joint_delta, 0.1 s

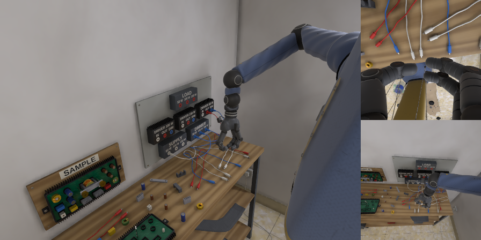R joints 104 62 -125 128 -63 -4 -100, 548 -333 152, -2 12 -99, -31 -94 -11, 13, tips 0 -18 158, 15 18 159, -15 17 160. Torso joints 836. Base. Camera 113 538 750, 60 -70 -40, -77 -63 -6

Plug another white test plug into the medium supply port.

R460487515498500488416500t500500500i500500500m500501500
